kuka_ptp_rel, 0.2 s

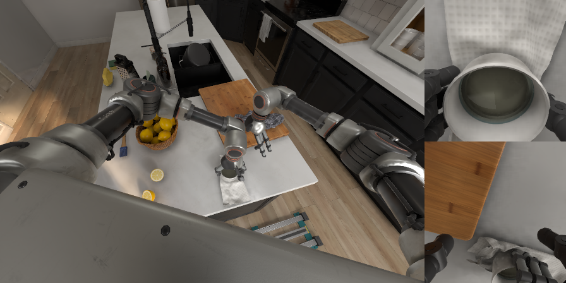R joints 66 15 -79 65 -105 85 -11, 568 -40 108, -12 7 -99, -52 -85 0, 84, tips 0 -52 145, 23 103 129, 0 50 147, -23 103 129. L joints 73 14 -109 90 -109 68 -157, 423 15 38, 0 0 -100, -50 86 0, 82, tips 0 52 145, 23 -42 146, 0 -48 146, -23 -43 146. Torso joints 919. Base. Head 15 56. Camera 119 18 723, 54 14 -83, 26 -97 0

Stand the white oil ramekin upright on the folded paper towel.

R: PTP_REL {A1 0.00, A2 0.04, A3 0.00, A4 0.08, A5 0.00, A6 0.01, A7 0.03}
R: GRIP(85.0)
L: PTP_REL {A1 1.15, A2 0.13, A3 0.52, A4 1.26, A5 0.86, A6 1.21, A7 0.55}
L: GRIP(67.3)
